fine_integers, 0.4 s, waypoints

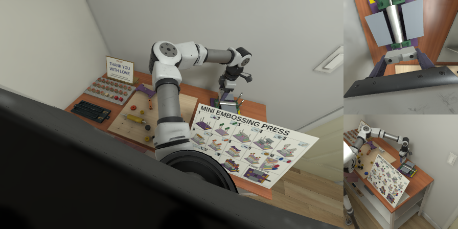R 803 -66 134, 0 1 -100, -97 -25 0, 75. Base. Head 22 56. Camera 236 27 641, 52 21 -83, 37 -93 0
80327,-6590,13360,-24785,19180,29,7494,0,0,0,3834,9781

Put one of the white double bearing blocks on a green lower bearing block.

80264,-6597,9301,-24783,19183,31,6195,13,-11,-5,3829,9778
